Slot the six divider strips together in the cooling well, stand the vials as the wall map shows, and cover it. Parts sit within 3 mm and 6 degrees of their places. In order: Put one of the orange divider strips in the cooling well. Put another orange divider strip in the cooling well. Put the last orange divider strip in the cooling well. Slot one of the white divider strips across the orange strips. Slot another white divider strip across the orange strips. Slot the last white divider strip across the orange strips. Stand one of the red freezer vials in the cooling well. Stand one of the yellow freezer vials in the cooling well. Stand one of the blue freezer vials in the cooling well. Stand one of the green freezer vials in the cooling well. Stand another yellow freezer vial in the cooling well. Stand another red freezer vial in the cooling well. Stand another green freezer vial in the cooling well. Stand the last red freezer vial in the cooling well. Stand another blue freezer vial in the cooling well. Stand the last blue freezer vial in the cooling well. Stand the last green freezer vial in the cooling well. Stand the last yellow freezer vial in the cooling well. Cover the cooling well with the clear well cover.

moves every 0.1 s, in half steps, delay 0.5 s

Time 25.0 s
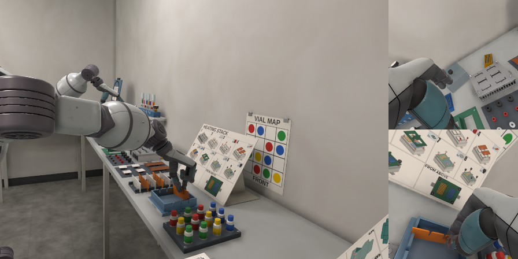C509 R496595485506600500597495526000t521546653i526563654m509556579e413514380 L377539647500600500416500445119t522514652i530370654m506370654e261546656

hold
hold
R500502500
R500504500t502510497i500496499
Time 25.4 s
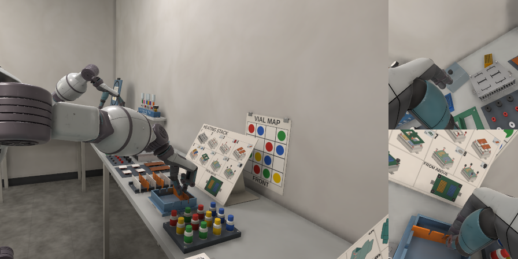C509 R497598484503600504597496525000t521546653i526563654m509556579e413516378 L377539647500600500416500445119t522514652i530370654m506370654e261546656

Rt501504499i500499500
Rt500499500i500501500
hold
Rt500499500i500501500
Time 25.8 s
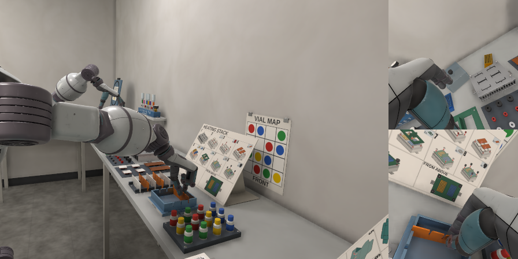C509 R497598484503600504597496525000t521546653i526563654m509556579e413516378 L377539647500600500416500445119t522514652i530370654m506370654e261546656

Rt501500500
Rt501498500i499506502
Rt501495499i498515502m500499504
Rt501493499i497521502m500500507
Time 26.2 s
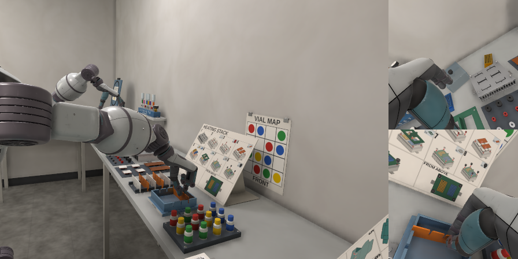C509 R497598484503600504597496525000t521544654i526562654m509556579e413516378 L377539647500600500416500445119t522514652i530370654m506370654e261546656

Rt500496499i498515501m500500507
Rt500499500i500502498m500500508
R500500500t499502500i500498498
R500498500t499503501m500499505
R499490503t500504500
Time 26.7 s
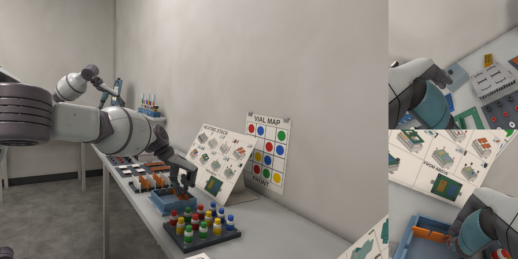C509 R497598484503600504597496525000t522541654i525566656m509555580e413516378 L377539647500600500416500445119t522514652i530370654m506370654e261546656

R494478508m500500502
R484468522501500497500
R472466538501498496500
R460472559501498496500
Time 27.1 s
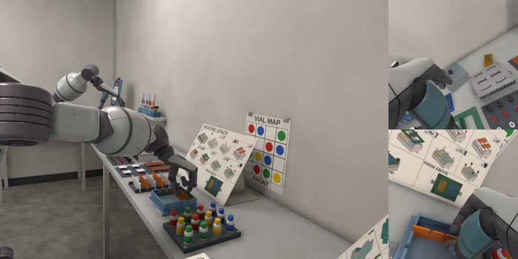C509 R497598484503600504597496525006t521538653i524575655m509555590e413516378 L377539647500600500416500445119t522514652i530370654m506370654e261546656

R450482574501498496500
R446494582
R444500582501498497500e521470554
R444504582501498496500e524476557
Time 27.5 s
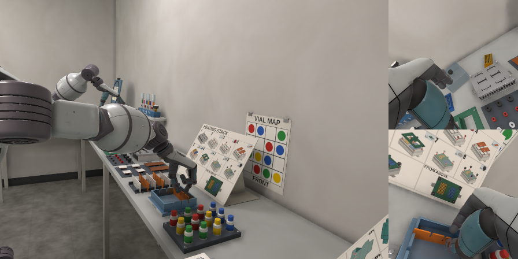C509 R495595486504600504597495525003t521541653i524574654m509554592e413514379 L377539647500600500416500445119t522514652i530370654m506370654e261546656

R445510580503498495500
R448512577
R453512571501498497500
R461510558501498497500
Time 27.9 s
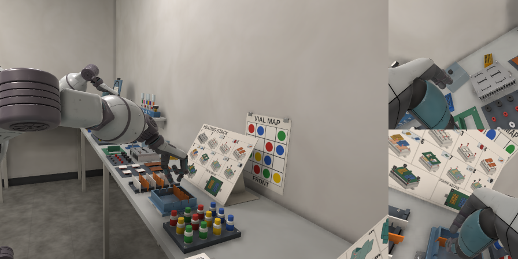C509 R486590500507600505596492526003t521541653i524574654m509554593e415508386 L377539647500600500416500445119t522514652i530370654m506370654e261546656

R470510545501498497500
R480506529
R486504517
hold
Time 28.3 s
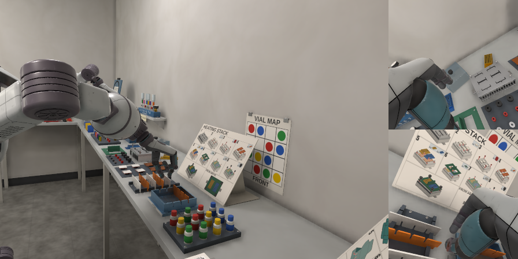C509 R475592516510599506595489527003t521541653i524574654m509554593e420503399 L377539647500600500416500445119t522514652i530370654m506370654e261546656

R499502503
hold
hold
R502512499
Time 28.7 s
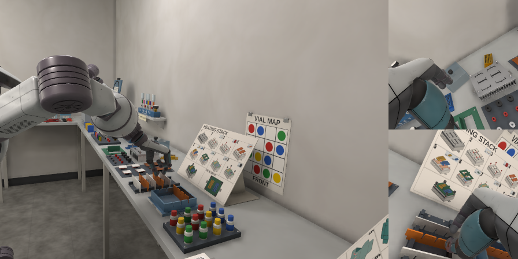C509 R469593526512599507595487528003t521541653i524574654m509554593e423500409 L377539647500600500416500445119t522514652i530370654m506370654e261546656

R502526499500498500500
R500532500
R500526500
R500514500
hold
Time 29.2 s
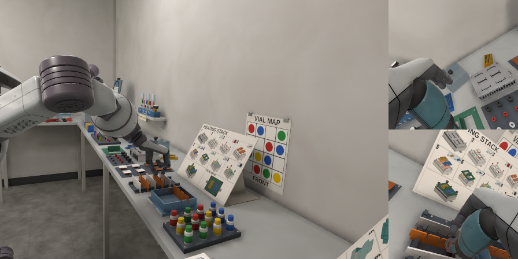C509 R468594527511599507595487528003t521541653i524574654m509554593e423500409 L377539647500600500416500445119t522514652i530370654m506370654e261546656

hold
hold
Rt500504500i500497500
hold
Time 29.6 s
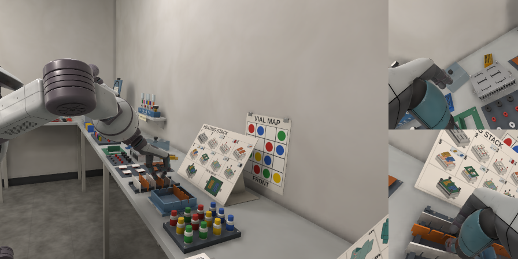C509 R468599527511599507595487529003t521541653i524574654m509554593e424502410 L377539647500600500416500445119t522514652i530370654m506370654e261546656

Rt500504500
Rt500504500i501497500
Rt500504500i501497500
Ri500497500
Rt500504500i500497500
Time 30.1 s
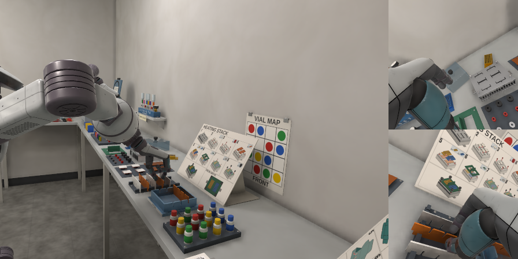C509 R468600527511599507595487529000t522543653i524573655m509554593e425502410 L377539647500600500416500445119t522514652i530370654m506370654e261546656

Rt500499500
Rt500503499i500497499
Rt500507497i501493497m500500496
Rt501512496i502491496
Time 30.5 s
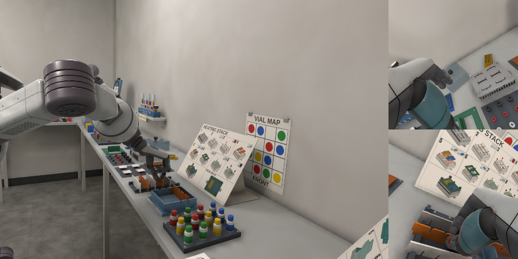C509 R468599527511599507595487529000t522548653i525570655m509554593e425502410 L377539647500600500416500445119t522514652i530370654m506370654e261546656

R500498500m500500496
R500488500m500500496
R501474497i501491497m500500496
R505462488t501509497m500500496
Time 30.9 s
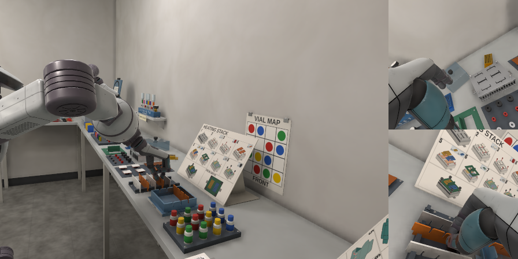C509 R468599527511599507595487529000t522548653i525568655m509554592e425502410 L377539647500600500416500445119t522514652i530370654m506370654e261546656

R512458471m500500496
R525462444497500499500
R536472420m500500496
R542480407497500497500
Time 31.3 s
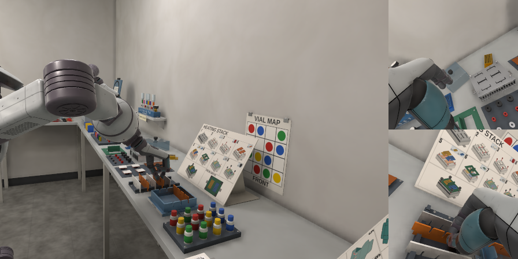C509 R468598527511599507595487529000t522550652i525568654m509555587e424501409 L377539647500600500416500445119t522514652i530370654m506370654e261546656

R543484403495500497500
R544486405m500501498
R542488407496502499500
R539494410495502497500e469548428
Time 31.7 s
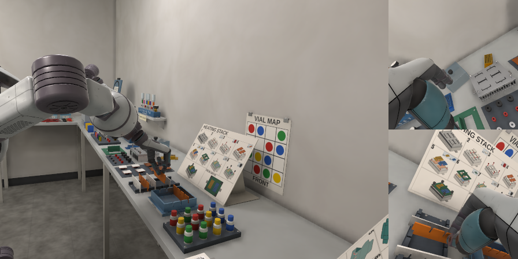C509 R471591521512599506595487529000t521550652i525568654m509555582e421500403 L377539647500600500416500445119t522514652i530370654m506370654e261546656

R535496418
R531500432497500499500
R526500448497500499500
R515506466
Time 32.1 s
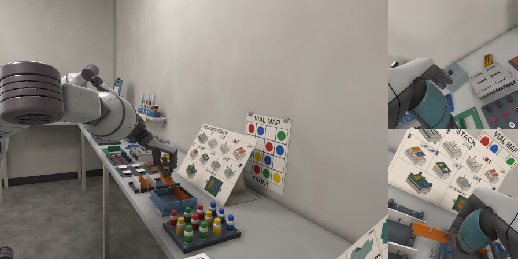C509 R481587500513599504594486530000t521550652i525568654m509555579e412508381 L377539647500600500416500445119t522514652i530370654m506370654e261546656

R507506483
R504504492
hold
hold
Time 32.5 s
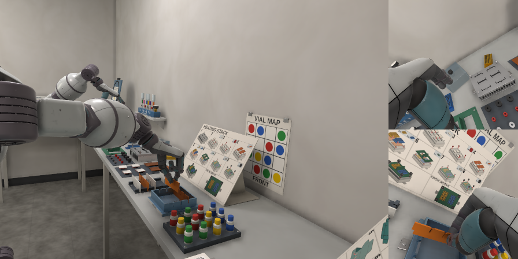C509 R487586486514599502594486530000t521550652i525568654m509556578e408516372 L377539646500600500416500445119t522514652i530370654m506370654e261547656

hold
R498514501
R496526501499502498500
R496532499
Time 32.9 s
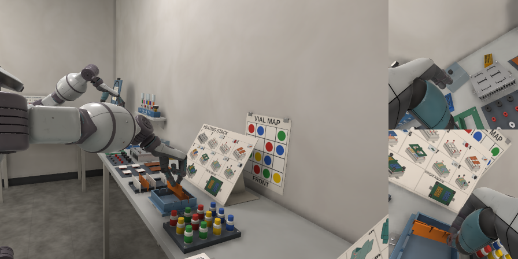C509 R489588481515599501594486530000t521550652i525568654m509556578e406519369 L377539647500600500416500445119t522514652i530370654m506370654e261546656

R498528501
R500520500
R500512500
R499504503
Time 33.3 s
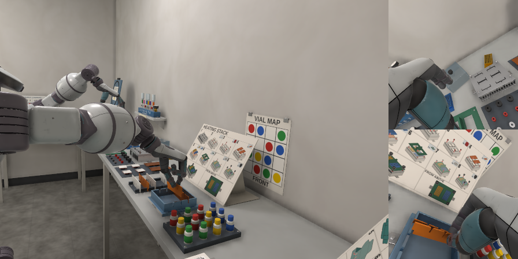C509 R489589481515599501594486530000t521550652i525568654m509556578e407519369 L377539647500600500416500445119t522514652i530370654m506370654e261546656

R497504505
R499504504503500503500
R502508499508500504500
R502512493510500505500
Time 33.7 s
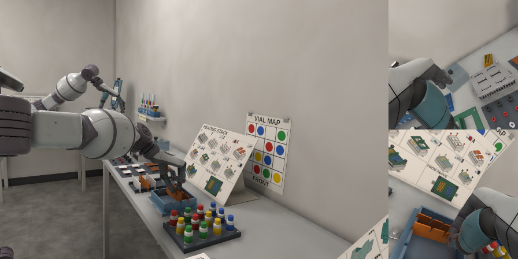C509 R489594480515599501595485529000t521550652i525568654m509556578e407520369 L377539647500600500416500445119t522514652i530370654m506370654e261546656

R503518491508500504500
R503512495505500503500
R502506499
hold
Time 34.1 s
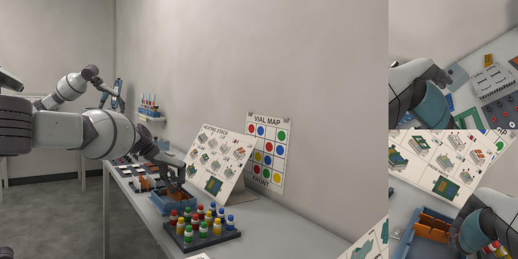C509 R488595481514599502595486529000t521550652i525568654m509556578e408520370 L377539647500600500416500445119t522514652i530370654m506370654e261546656

hold
hold
R500502500
R500504500t501507498i501493498
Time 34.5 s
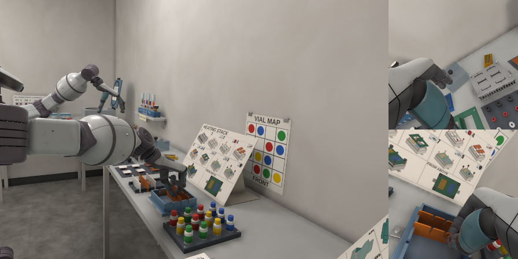C509 R489598480512599507595487528000t521550652i525568654m509556578e407524367 L377539647500600500416500445119t522514652i530370654m506370654e261546656

Rt500502499i500498499
Rt500499500i500501500
hold
Rt500499500i500501500
Rt500499500i500501500
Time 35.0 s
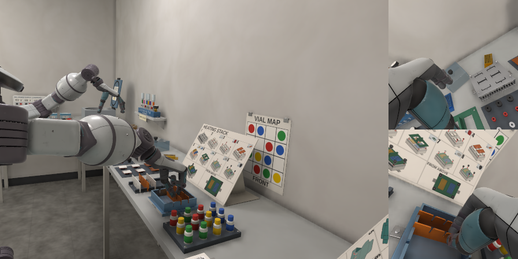C509 R489598480512599507595487528000t521550652i525568654m509556578e407524367 L377539647500600500416500445119t522514652i530370654m506370654e261546656

Rt500497500i499503500
hold
Rt501496500m500500502
Ri500502500m500499506
R500498500t500497500m500497507
R499488503m500499508
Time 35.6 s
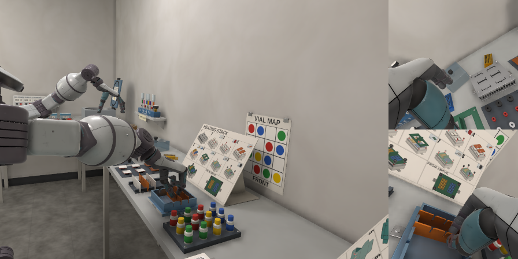C509 R489598480512599507595487528000t521548653i525570654m509556578e407524367 L377539647500600500416500445119t522514652i530370654m506370654e261546656

R494478506t500498501i500501501
R481468520m499501505
R467466535
R450472555m500500504
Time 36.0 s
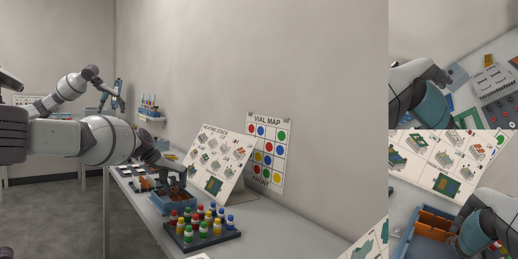C509 R489598480512599507595487528000t522544653i524573654m509555581e407524367 L377539647500600500416500445119t522514652i530370654m506370654e261546656

R439484567
R431494576501498502500m500500502
R431500576e525458553
R431504574e527460561
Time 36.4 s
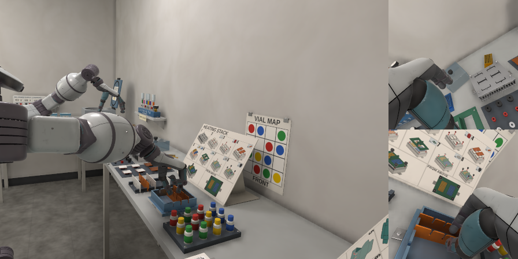C509 R486594483512599507595487528002t521542653i524574655m509554590e407521369 L377539646500600500416500445119t522514652i530370654m506370654e261546656

R433508573e529460566
R436510570e528462569
R442512564e525468568
R453512552
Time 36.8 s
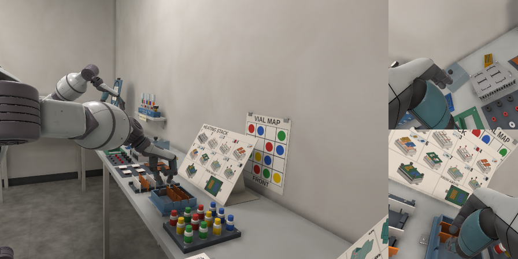C509 R476590495512599507595487528002t521541654i524574655m509554593e410514375 L377539647500600500416500445119t522514652i530370654m506370654e261546656

R462510541
R475506527
R484504515
hold
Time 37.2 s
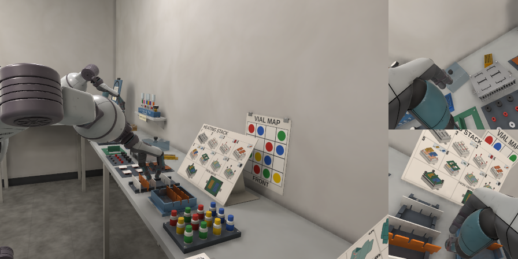C509 R461592511512599507595487528002t521541654i524574655m508554593e417504392 L377539647500600500416500445119t522514652i530370654m506370654e261546656

hold
R500500500
hold
R500502500
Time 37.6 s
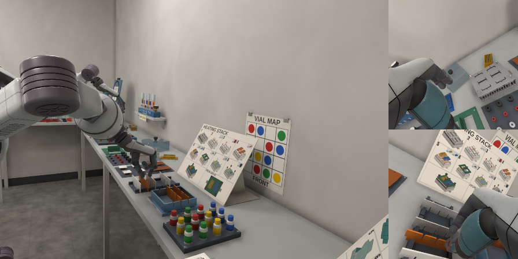C509 R454593518512599507595487529002t521541654i524574655m508554593e419501398 L377539647500600500416500445119t522514652i530370654m506370654e261546656

R500514500
R501526502498498501500
R501530502
R501524502500500500500
hold
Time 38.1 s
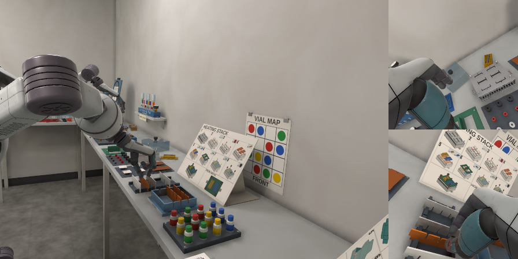C509 R453594519511599507595487529002t521541654i524574655m508554593e419501399 L377539647500600500416500445119t522514652i530370654m506370654e261546656

R499504498
hold
Rt500505500i500495500
Rt500506500i500494500
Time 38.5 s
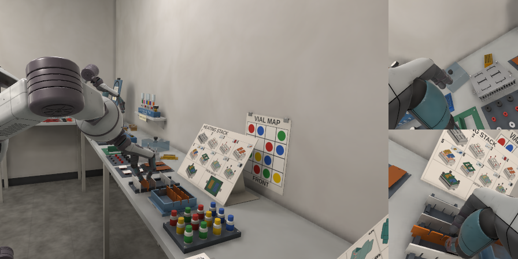C509 R453598519511599506595488530002t521541654i524574655m508554593e421502401 L377539647500600500416500445119t522514652i530370654m506370654e261546656

Rt500506500i501493500
Rt500506500i501494500
R500492500t500502499i501497499
R500480500t500506497i501493497m500500498
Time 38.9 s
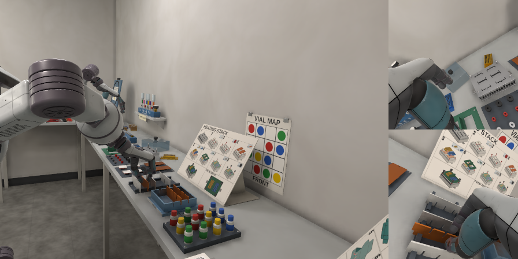C509 R453600519511599507595487529002t521542654i524574655m508554593e421503401 L377539647500600500416500445119t522514652i530370654m506370654e261546656

R505468494t501511496i501490496m500499496
R511460482t501515495i501491496
R525460461497500499500t502516495i501493497m500500496
R543466436t502514496i501494497m500500496
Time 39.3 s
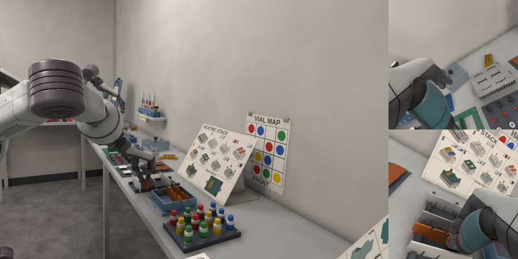C509 R453599519511599507595487529000t521548654i525568656m508554593e421503401 L377539647500600500416500445119t522514652i530370654m506370654e261546656

R555476422497500497500i501494497m500500496
R559482415495500497500i501494497m500500496
R559486415
R559488415496500499500i501494497m500500496
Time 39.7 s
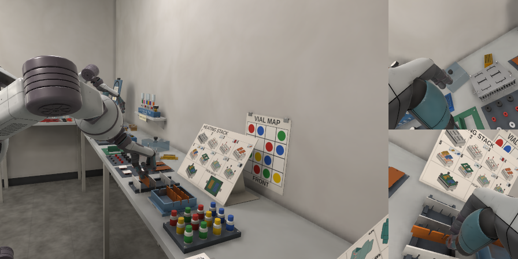C509 R454594518511599507595487529000t521546654i525563654m508553590e419501398 L377539647500600500416500445119t522514652i530370654m506370654e261546656

R558490417e471562434
R553492423497500497500i501494497m500501497e471556442
R546498431497502497500e474548451
R537500444e481540466
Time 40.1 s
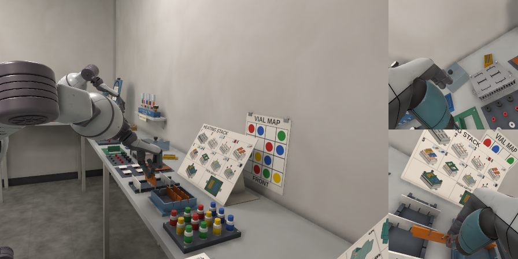C509 R464588503513599504595486530000t521546654i525563654m508554585e412506383 L377539646500600500416500445119t522514652i530370654m506370654e261546656

R525504461497500499500m500501498
R516506478497500499500
R509506489
hold
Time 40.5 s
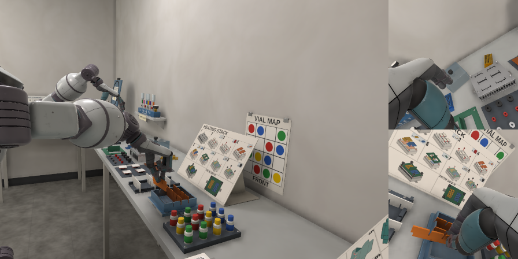C509 R477587485514599502594486530000t521546654i525563654m508554580e404520366 L377539647500600500416500445119t522514652i530370654m506370654e261547656

hold
hold
R503512501500504506500
R505524503500506515500
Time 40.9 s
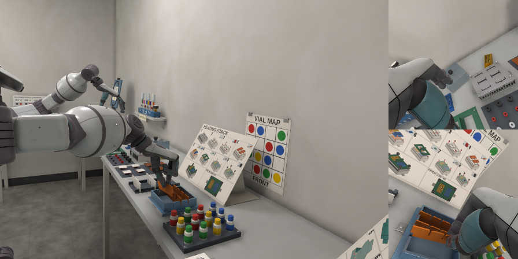C509 R482587478514599501594486530000t521546654i525563654m508555579e403524363 L377539647500600500416500445119t522514652i530370654m506370654e261546656

R505530503500506513500t503515495i501495497
R504526501
R500520500
R500512500
R497504503
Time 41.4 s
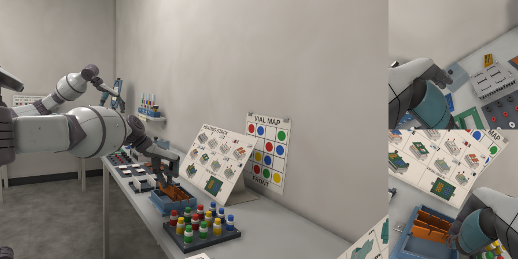C509 R482588477513599501595487529000t521546654i525563654m508556578e403524363 L377539647500600500416500445119t522514652i530370654m506370654e261546656

R497504505
R499504504503500501500
R502508499508500504500
R503514495510500505500
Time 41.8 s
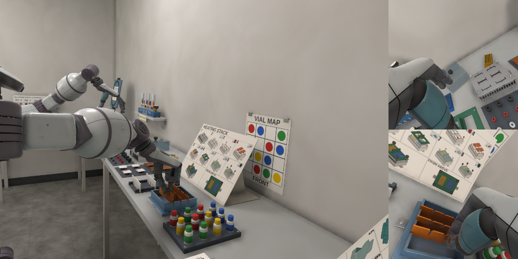C509 R483594477508600500596493526000t522546654i525563654m508556578e405522366 L377539647500600500416500445119t522514652i530370654m506370654e261546656

R503518491509500503500
R503514495505500503500
R501506497
hold
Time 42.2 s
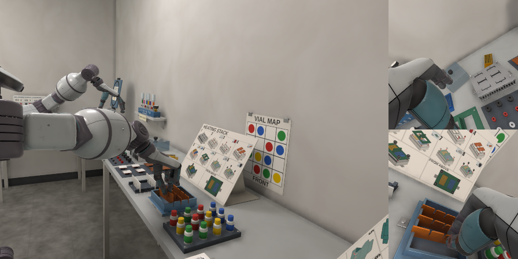C509 R482595478507600501596493526000t521546653i525563655m508556578e405523366 L377539647500600500416500445119t522514652i530370654m506370654e261546656

hold
hold
hold
hold
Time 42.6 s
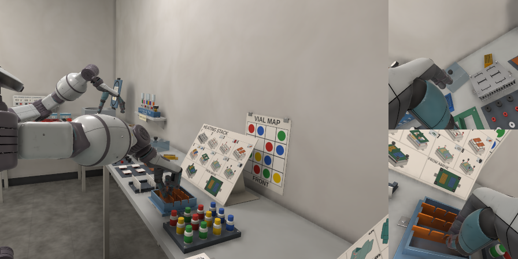C509 R483598477505600506596494526000t521546653i525563655m508556578e404526364 L377539646500600500416500445119t522514652i530370654m506370654e261546656

R500502500
R500504500t503511497i501496499
Rt501504499i500499500
R500502500t500499500i500501500
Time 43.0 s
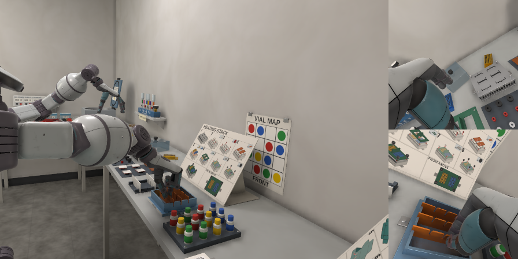C509 R483598477505600506596494526000t521546653i525563655m508556578e404526364 L377539647500600500416500445119t522514652i530370654m506370654e261546656

hold
Rt500499500
Rt500499500i499502501
Rt500498499i499505501
Rt501494499i498513501m500499504
